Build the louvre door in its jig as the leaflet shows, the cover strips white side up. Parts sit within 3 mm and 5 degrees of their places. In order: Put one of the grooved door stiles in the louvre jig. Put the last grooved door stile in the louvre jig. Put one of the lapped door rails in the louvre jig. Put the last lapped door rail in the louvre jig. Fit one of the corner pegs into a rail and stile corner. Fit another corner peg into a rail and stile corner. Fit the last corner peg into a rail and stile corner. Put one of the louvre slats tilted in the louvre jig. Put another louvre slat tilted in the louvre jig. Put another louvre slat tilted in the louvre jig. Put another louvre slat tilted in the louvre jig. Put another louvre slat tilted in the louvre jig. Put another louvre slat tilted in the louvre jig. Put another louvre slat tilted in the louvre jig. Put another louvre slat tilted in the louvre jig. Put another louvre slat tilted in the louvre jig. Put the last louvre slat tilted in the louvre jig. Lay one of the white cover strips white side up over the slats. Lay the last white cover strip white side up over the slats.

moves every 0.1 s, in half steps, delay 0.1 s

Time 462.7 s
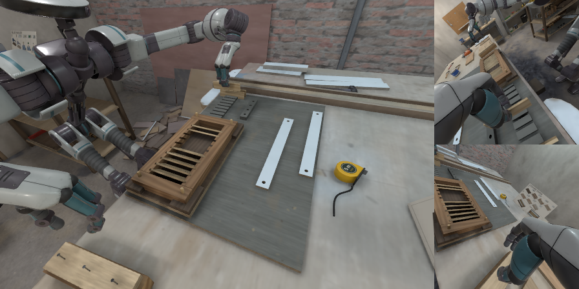C541 R424592299500600500600500508053t521521653i530594655m506595655e290567296 L500603472506599510543488590000t521452653i529431655m505431654e463570584

L462500398515500488500e561492423
L461498397514500490500e562482411
L460498398514502490500
L460498398514502490500
L460500398517500489500e553480391
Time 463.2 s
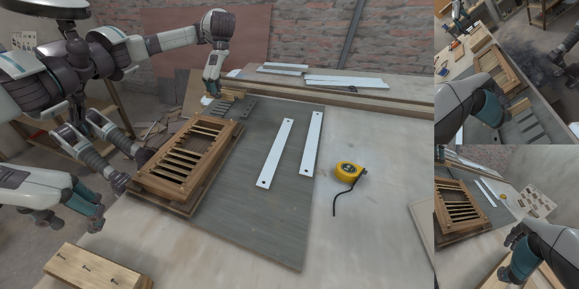C541 R425592299500600500600500508053t521521653i530594655m506595655e290568296 L491603445515596525542471586000t521452653i529431655m505431654e480567559

L461500397517500489500e548470381
L461500397514502490500e541472374
L461500397514502490500e534474374
L461500400515500488500e526472371
L461500397515500488500e518472365
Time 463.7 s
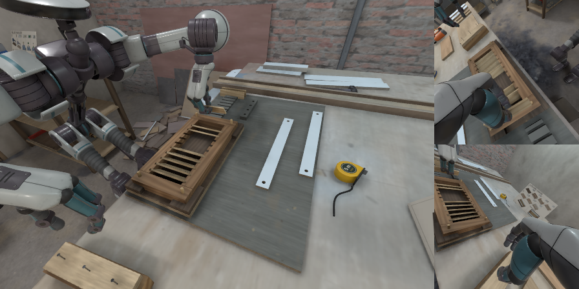C541 R425592299500600500600500508053t521521653i530594655m506595655e290568296 L481603418524589539538454580000t521452653i529431655m505431654e491560525

L461500397514502490500e509472364
L460502398514502490500t502479492i500516493m501508496e501474366
L462510405514502490500e494480373
L467520416513502492500e489490387
L480532448507500493500e492504430
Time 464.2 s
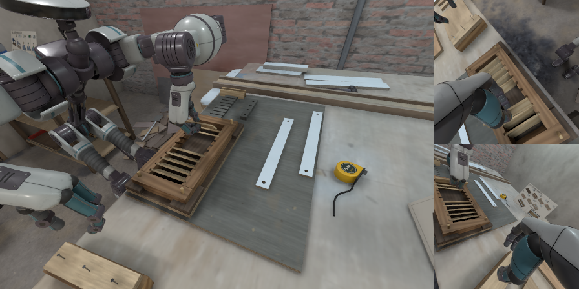C541 R424592299500600500600500508053t521521653i530594655m506595655e290568296 L471605392532580551535440572000t521452653i529432654m505431654e490554490

L491540477502500497500e497512472
L498526496e501512496
hold
hold
hold
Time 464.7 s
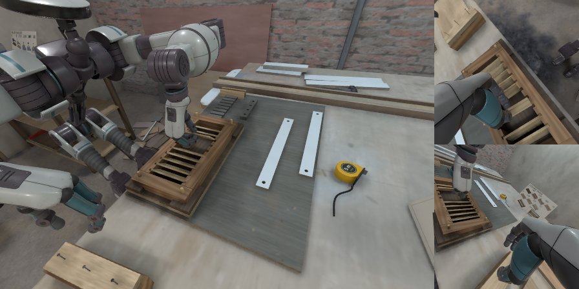C541 R425592299500600500600500508053t521521653i530594655m506595655e290568296 L470610389533579552534439571000t521452653i529432654m505431654e490556486

hold
hold
hold
hold
hold
L503508507502500501500
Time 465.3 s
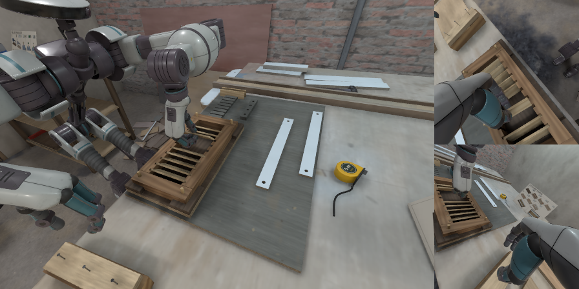C541 R425592299500600500600500508053t521521653i530594655m506595655e290568296 L470610389533579552534439572000t521452653i529432654m505431654e490556486

L505516511503498502500
L505518511
L503514507
L498508506
L494502506502500501500
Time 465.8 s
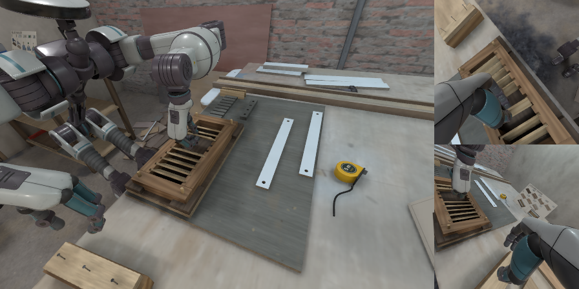C541 R425592299500600500600500508053t521521653i530594655m506595655e290568296 L471614391531578554534438571000t521452653i529432654m505431654e491558488

L499504504507496504500
L509512504509492508500
L512522511508492506500
L512528518
L512528522501500498500
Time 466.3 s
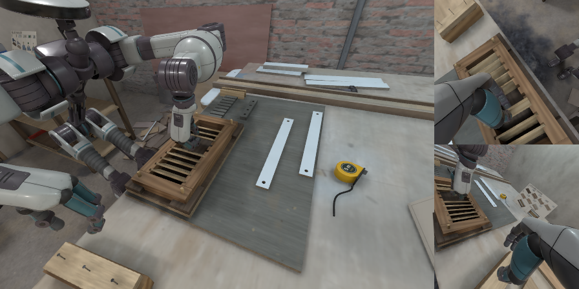C541 R425592299500600500600500508053t521521653i530594655m506595655e290568296 L472617394526576559533435569000t521452653i528432654m505431654e491561488

L512526522t502485495i501512496m501506497
L507518514t501495499i500504499m500502499
Lt500501500i499500500m499500500
Li499499500m500499500
hold
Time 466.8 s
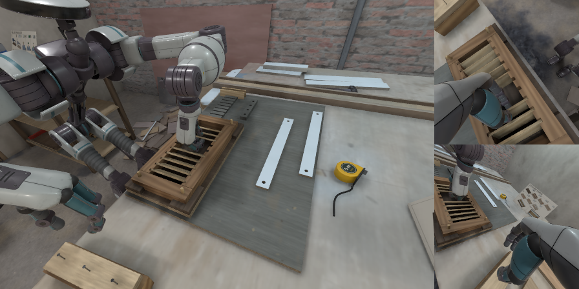C541 R425592299500600500600500508053t521521653i530594655m506595655e290568296 L474621397527576559533435569003t521454653i528430655m505430654e492563491

Lt500500499i500499499m500499499
Lt500502499i500497499m500497499
Lt500503500i500496500m500497500
Lt500503500i500497500
Lt500501500i500499500
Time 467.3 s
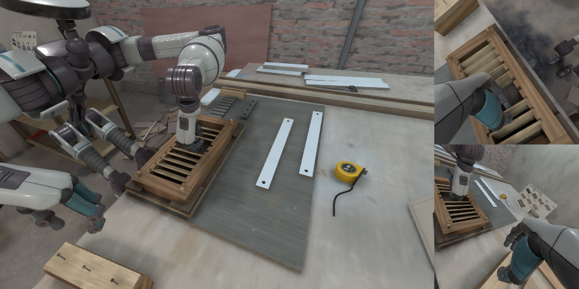C541 R425592299500600500600500508053t521521653i530594655m506595655e290568296 L474621397527576559533435569009t521456652i528426654m505427654e492563491

hold
hold
L492478483m500498500e496480481
L489458473
L498450499493500503500m500499500
L514456541488500507500t500501500i501500500
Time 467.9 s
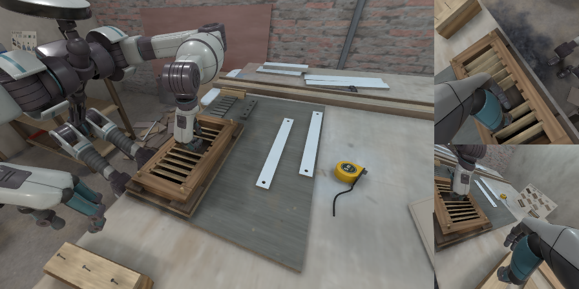C541 R424593298500600500600500508053t521521653i530594655m506595655e290568296 L473614395526577558533437570011t521457652i528426654m505425654e491559490

L530470578483500508500t500501501e509502609
L537488599483500508500e505512633
L541496604483500508500e497522640
L540498602484500509500t501500500e489524639
L539498600484498509500e480524638
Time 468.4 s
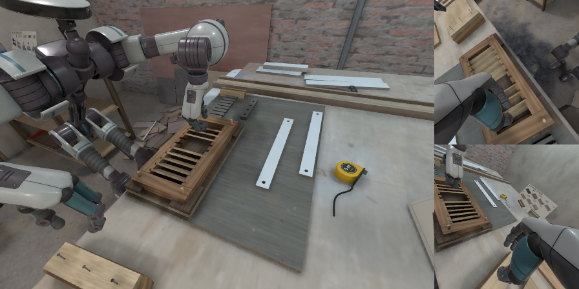C541 R425592299500600500600500508053t521521653i530594655m506595655e290568296 L481611416522586546537450578012t521458653i529426654m505425654e491563524

L539498603484498509500e471524633
L539498603484500509500e464524630
L539498603484500509500e456518623
L539498603484500509500e450518618
L538500602484500509500e445516610
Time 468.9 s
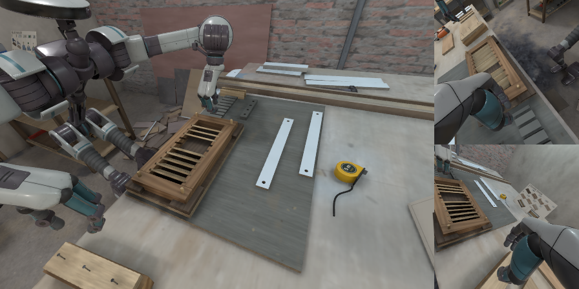C541 R425592299500600500600500508053t521521653i530594655m506595655e290568296 L491610443514594531540466585012t521458653i529426654m505425654e480568559

L539500600483500508500e441512603
L540498602483500508500
L539498603483500508500
L539500603484500509500
L540500602484500509500
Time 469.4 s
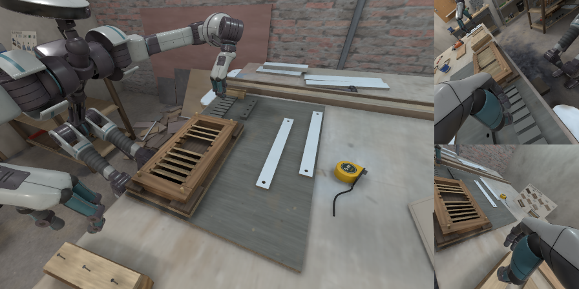C541 R425592299500600500600500508053t521521653i530594655m506595655e290568296 L500610470508599515542484589012t521458653i529426654m505425654e463572584

L539502600484500509500
L536510597486500507500
L533518584488500507500
L521532555492500504500
L510540524
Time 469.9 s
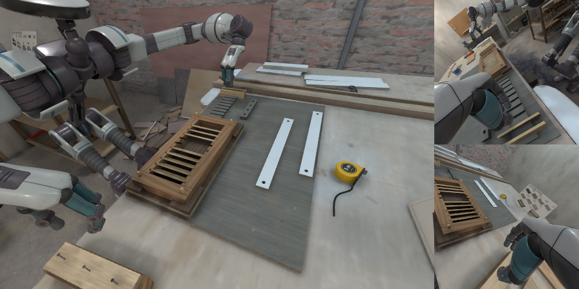C541 R424592299500600500600500508053t521521653i530594655m506595655e290568296 L509613495501600500543499590012t521458653i529426654m505425654e450573597

L504528505
hold
L498500499500500500500
hold
hold
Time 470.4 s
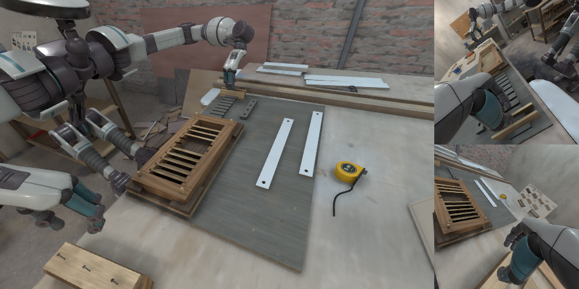C541 R425592299500600500600500508053t521521653i530594655m506595655e290568296 L510617496500600500543500590012t521458653i529426654m505425654e450574598

hold
Re503510499 L500514500e499514502
L500528500e499514502
L499534502
L500524500499500502500
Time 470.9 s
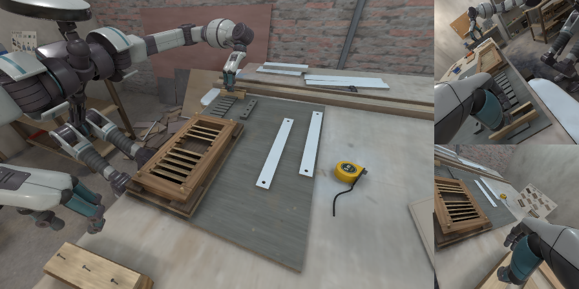C541 R425592299500600500600500508053t521521653i530594655m506595655e290569296 L510621496500600500543500590012t521458653i529426654m505425654e449576598

L500516500
Lt500501500
hold
Lt500500501i500501500
Lt500497500i500504500m500504500
Lt500496500
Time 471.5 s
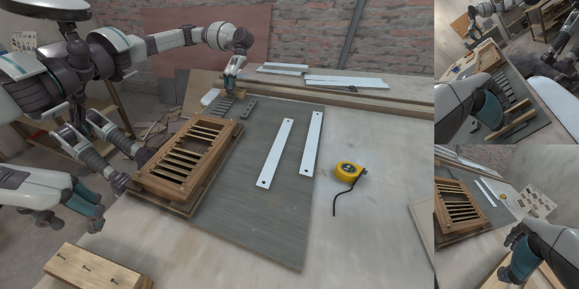C541 R425592299500600500600500508053t521521653i530594655m506595655e290569296 L510624496500600499543501590010t522456653i529427654m505425654e449576598

Lt500495500i500504500m500504500
Li500504500m500504500
Lt500502500i500499500m500501500
Lt500492497i500505498m501502499
Lt502483494i500510496m501504498
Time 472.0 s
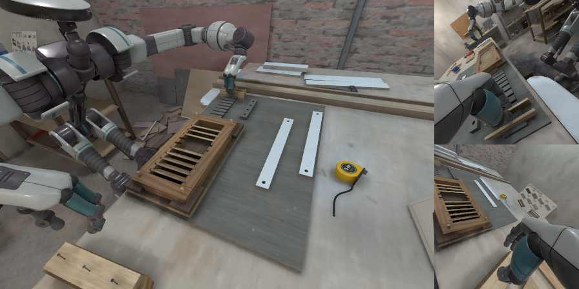C541 R425592299500600500600500508053t521521653i530594655m506595655e290569296 L510624496500600499543501590003t522454653i529430654m506430654e449576598

Lt502476491i500514494m501506497
Lt502478492
Li499515494m500507497
hold
hold
L500472500
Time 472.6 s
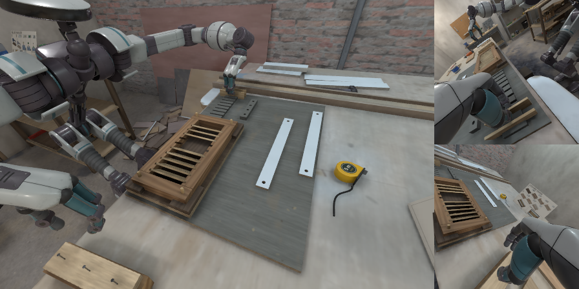C541 R425592299500600500600500508053t521521653i530594655m506595655e290569296 L510624496500600499543501590000t522451653i529431654m506430654e449576598

L498440496501500498500
L492418483504500498500
L484414463507500497500
L475434433509500494500
L466462410512500493500e551490452
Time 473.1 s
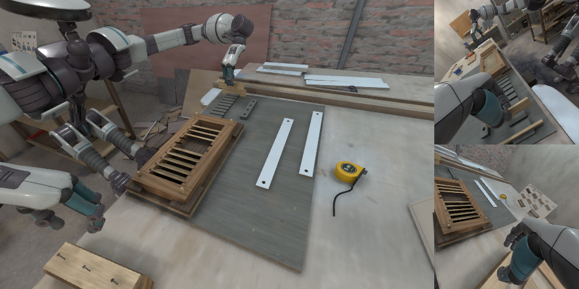C541 R424592299500600500600500508053t521521653i530594655m506595655e290569296 L508607491502600502543497590000t521451653i529431654m506430654e455574593

Re500502500 L461484400514500493500
L461494397516500491500
L461498397514502490500
L460502398513502492500
L459500396513500492500
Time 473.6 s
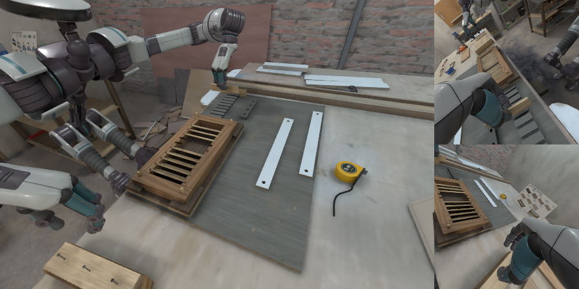C541 R424592299500600500600500508053t521521653i530594655m506595655e290569296 L498603464510598516543481588000t521451653i529431654m506430654e471572575

L459500396514500490500
L459500396514502490500e556486398
L459500396512502489500e551480392
L459498396511500491500e545478386
L460500398513500492500e540476380
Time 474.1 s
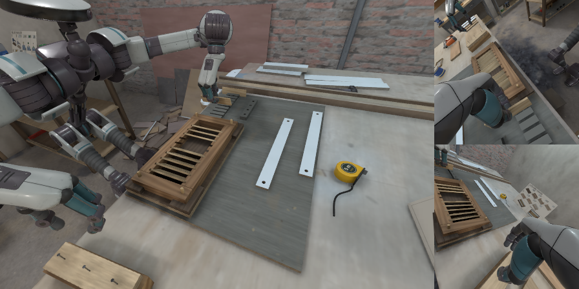C541 R425592299500600500600500508053t521521653i530594655m506595655e290569296 L488603436518594529541466585000t521451653i529431654m506430654e486568545

L460500398514502490500
L459500396514502490500
L459500396513500492500
L458502397514500490500e510472367
L460500398514502490500e501468366
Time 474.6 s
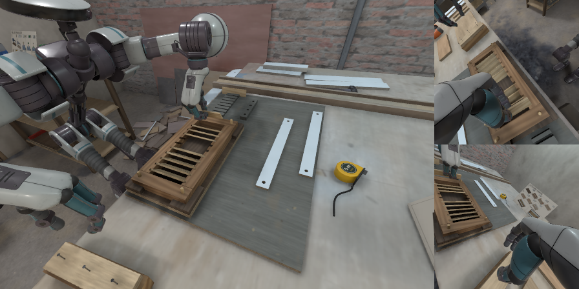C541 R425592299500600500600500508053t521521653i530594655m506595655e290569296 L477603409525587542538451579000t521451653i529431654m506430654e492562510

L460500398512502489500e493472367
L462510402511502491500e485478375
L464520413510502492500
L477534444506500494500
L491540477
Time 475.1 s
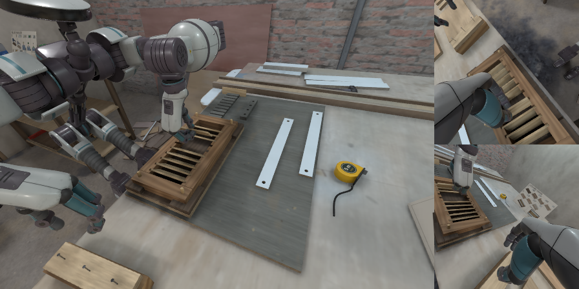C541 R424592299500600500600500508053t521521653i530594655m506595655e290569296 L468606384532579552534439572000t521451653i529431654m506430654e489558479

L499528497
hold
hold
hold
hold
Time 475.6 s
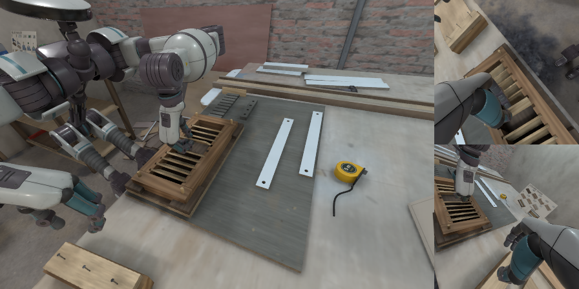C541 R424592299500600500600500508053t521521653i530594655m506595655e290569296 L467610383533579552533439572000t521451653i529431654m506430654e489560479

hold
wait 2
L500500500
hold
hold
L502506504504502501500
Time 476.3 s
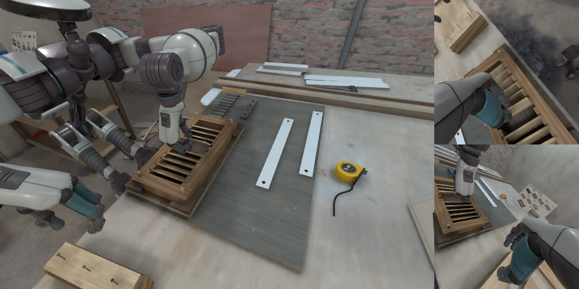C541 R425592299500600500600500508053t521521653i530594655m506595655e290569296 L467610383533579552533439572000t521451653i529431654m506430654e489560479

L504514508507502500500
L504516508506500499500t503480492m501508496
L503512507
L498506506
L496504507
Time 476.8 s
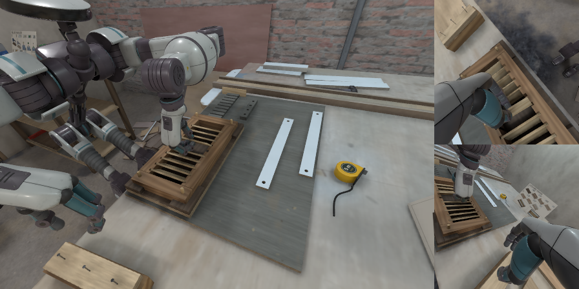C541 R425592299500600500600500508053t521521653i530594655m506595655e290569296 L468613384533577555534436569000t522451653i529431654m506430654e489561479

L498504506501496506500
L506506506502494508500
L510508507502494508500
L507510507501496506500
L506510509501498503500e502500511
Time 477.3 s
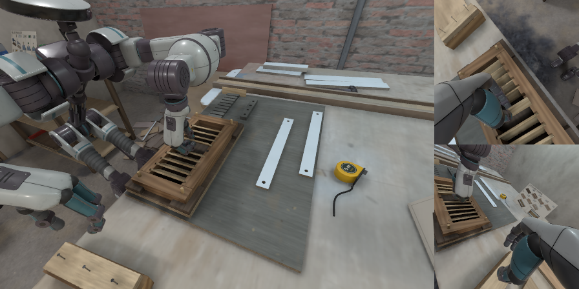C541 R425592299500600500600500508053t521521653i530594655m506595655e290569296 L469615386527578556534437570000t522451653i529431654m506430654e490564481

L504508508t502485494i501511496m500506497
L503506507t501495498i500504499m500502499
Lt500501500i499500500m500499500
Li499499500
Lt500501500m500499500
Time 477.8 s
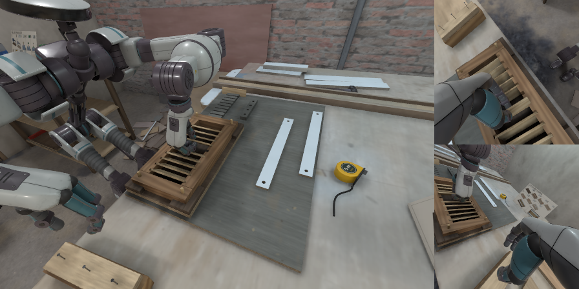C541 R424592299500600500600500508053t521521653i530594655m506595655e290569296 L469616387527578556534438570003t521453653i529429655m506430654e490563482

Li500499499m500498500
Lt500503500i500498499m500497500
Lt500502500m500496500
L502502501i500498500
L497498493i500500501m501496501
